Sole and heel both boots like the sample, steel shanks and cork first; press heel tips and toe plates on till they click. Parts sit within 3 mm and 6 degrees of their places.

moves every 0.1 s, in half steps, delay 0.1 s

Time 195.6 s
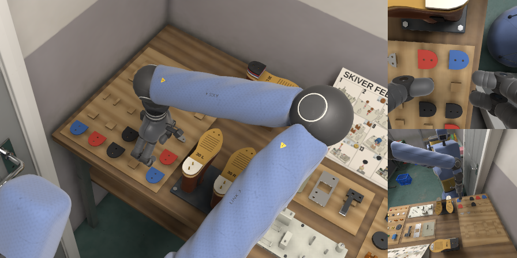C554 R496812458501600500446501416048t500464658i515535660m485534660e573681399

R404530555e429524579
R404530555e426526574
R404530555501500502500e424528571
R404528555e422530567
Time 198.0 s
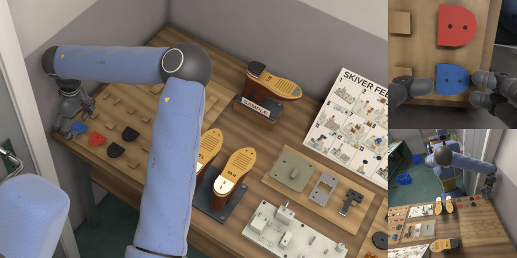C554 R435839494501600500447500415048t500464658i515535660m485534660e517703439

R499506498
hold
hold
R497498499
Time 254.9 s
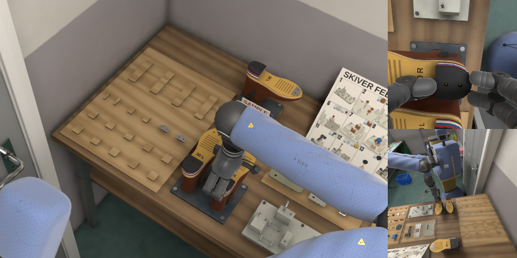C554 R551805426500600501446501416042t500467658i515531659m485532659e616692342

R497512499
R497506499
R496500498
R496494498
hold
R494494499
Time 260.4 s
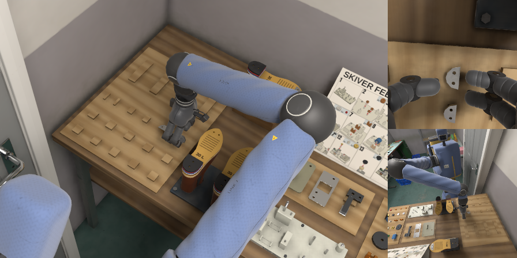C554 R522837489501600500447500415032t500472659i515526660m485528660e583705410

R499514498t500503500m500497500
R497506499t500503498i500496498m500496498
Rt500501500i500499500m500499500
Rt500503498i500496498m500496498
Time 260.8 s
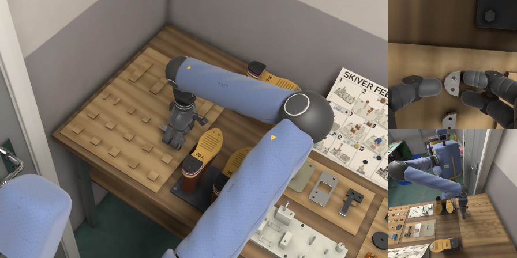C554 R522841489501600499447500415024t500476658i515522659m485522659e582708412

Rt500500501i500501501m500501501
hold
Rt500502501i500497501m500497501
Rt500505500i500495500m500495500
Rt500505500i500495500m500495500
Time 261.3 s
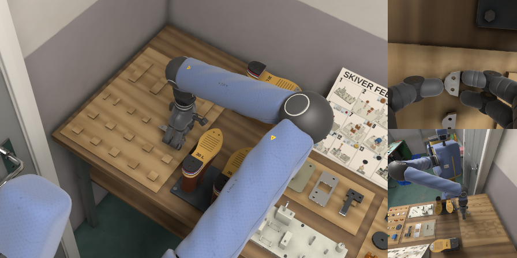C554 R522841489501600499447500415020t500477658i515520660m485521660e582707412

Rt500504500i500495500m500495500
Rt500498500i500499500m500499500
Rt500500499i500498499m500498499
Rt500503498i500497498m500497498
Rt500507497i500495497m500495497
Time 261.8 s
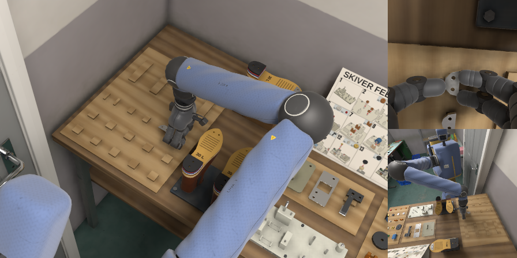C554 R522841489501600499447500415015t500479658i515517660m485517660e582707412

R499496498m500495498
R499490498
R499478498
R498460497e498480489
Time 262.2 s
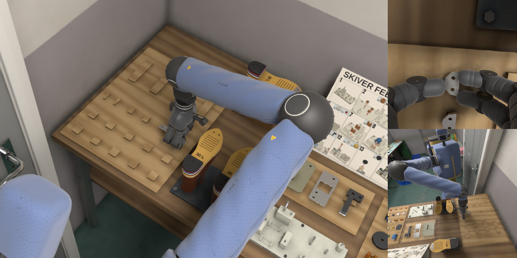C554 R522840489501600499447500415014t500480659i515517660m485517660e582706411

R500442496e498470482
R506424494e502462473
R513412490e506458464
R524404485500500500500e514456454
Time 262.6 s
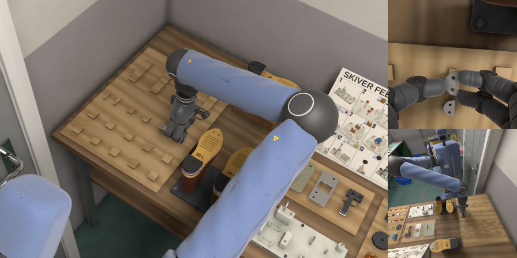C554 R523829488501600500447500415014t500480659i515517660m485517660e583700407

R536410478e521460447
R545428470500502500500e527470445
R552450466e533482447
R551470468e532492457
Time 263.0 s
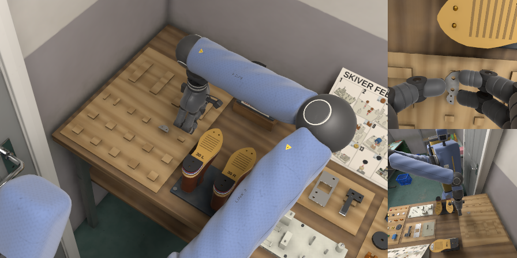C554 R531811484501600501446501416014t500480659i515517660m485517660e587691395

R544484473e527498464
R530496479
R518500487
R507498493
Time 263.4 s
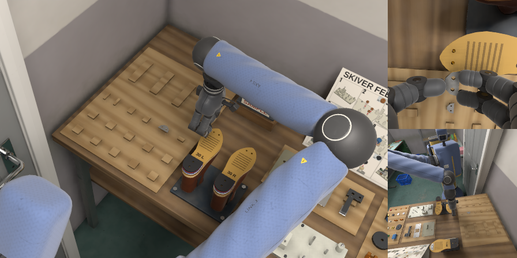C554 R541807478501600500446501416014t500480659i515517660m485517660e593690386

R501498497
hold
hold
R502496496
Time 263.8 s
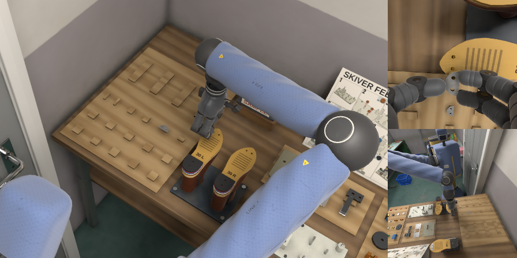C554 R542807477501600500446501416014t500480659i515517660m485517660e594690385

R509498492
R514498489
R518498487500502500500
R518498487
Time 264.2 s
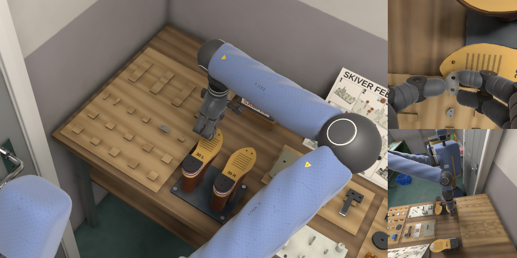C554 R545808475501600500446501416014t500480659i515517660m485517660e596690383

R516498488
R509500492
R502502496
R497504499
